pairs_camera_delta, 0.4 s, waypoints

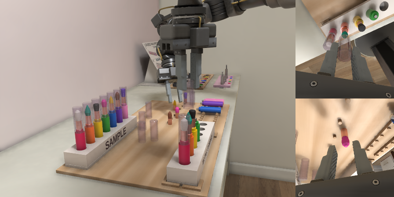R 103 4 982, 11 96 -25, 99 -7 15, 28. L 86 -32 557, 4 97 24, 87 -15 47, 23. Base. Camera 315, -4 -97 -24

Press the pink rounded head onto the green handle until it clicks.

R: position x=+2 y=+6 z=-1 rotation rx=+0.2 ry=-0.1 rz=+0.1 | L: position x=+1 y=+2 z=+1 rotation rx=-0.1 ry=-0.5 rz=+0.3 grip=-4 | base forward=+0 left=+0 turn_left=+0.0
